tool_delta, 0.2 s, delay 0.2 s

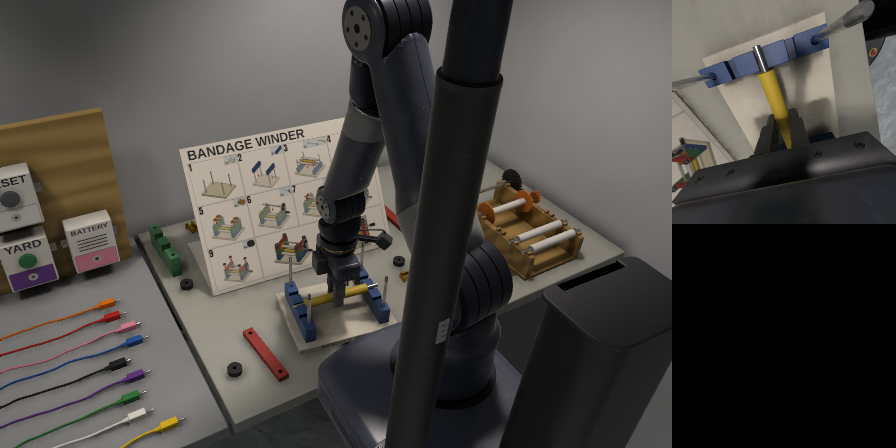R 28 800 861, 0 100 0, 35 0 -94, 17. Base. Camera 851, 2 59 81, 100 -4 0

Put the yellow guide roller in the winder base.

R503498501500501500483 B500500500
